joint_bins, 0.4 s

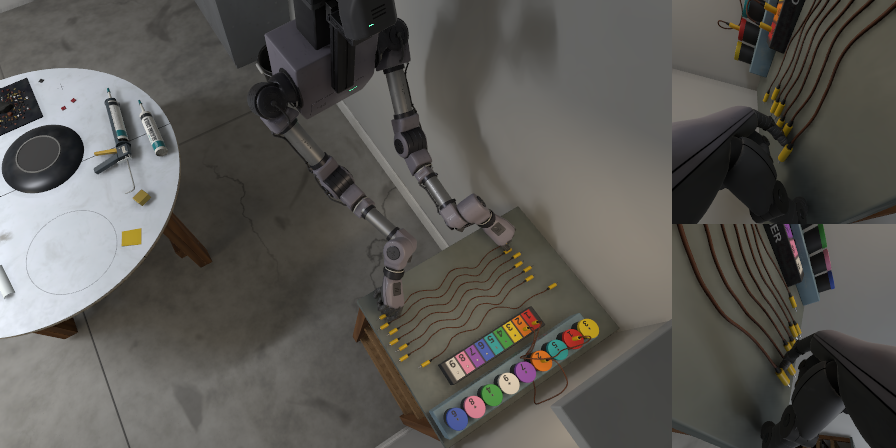R joints 39 -15 52 -56 -65 19, 678 -233 15, -6 -54 -84, 98 -19 6, 45, tips 15 5 122, 24 86 123, 5 43 74, -11 40 66, -27 38 59. L joints 43 -11 47 -48 -57 12, 713 261 15, 2 54 -84, -100 -5 -6, 44, tips 15 -5 121, 24 -86 123, 5 -43 74, -11 -40 66, -27 -38 59. Torso joints 513. Base. Camera 815 -499 1367, -32 21 -92, 56 83 -1

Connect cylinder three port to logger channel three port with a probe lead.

125 128 127 118 131 132 91 129 136 119 128 121 119 128 128 128 128 128 128 128 128 128 125 128 127 117 132 132 89 129 121 119 128 135 119 128 128 128 128 128 128 128 128 128 128 128 128 128
